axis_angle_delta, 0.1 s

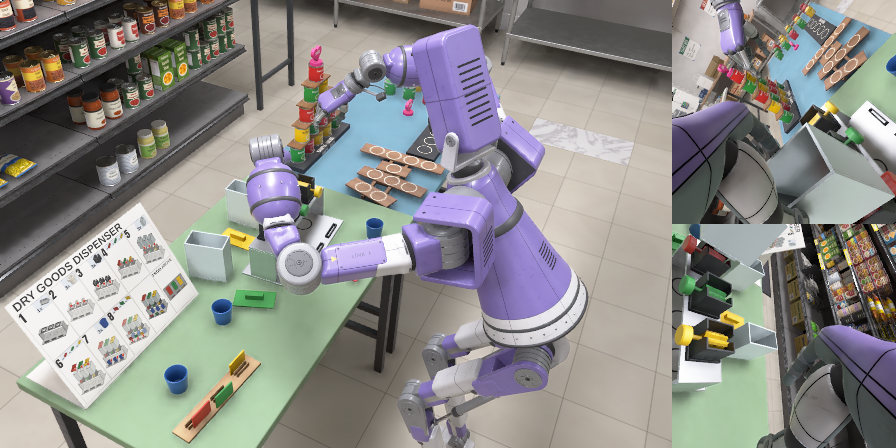R 587 -241 310, 32 -22 -92, 57 82 0, 38, tips 15 10 125, 15 83 126, 6 44 74, -10 40 66. L 572 93 310, 36 -5 -93, -10 99 -9, 35, tips 15 -12 124, 16 -79 125, 7 -45 63, -10 -43 56. Base. Camera -166 1203 1248, 34 -70 -63, -89 -46 3

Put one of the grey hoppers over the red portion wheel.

right position: 0.0 0.0 0.0; gripper: 3.8; thumb: -0.1 0.0 0.0; index: 0.0 0.0 0.0; middle: 0.0 0.0 0.0; ring: 0.0 0.0 -0.1
left position: 0.0 0.0 -0.4; rotation: -0.28 -0.67 0.69 1.1; gripper: 2.0; thumb: 0.1 -1.9 -0.2; index: 0.2 1.9 -0.3; middle: 0.0 0.0 0.0; ring: 0.0 0.0 0.0
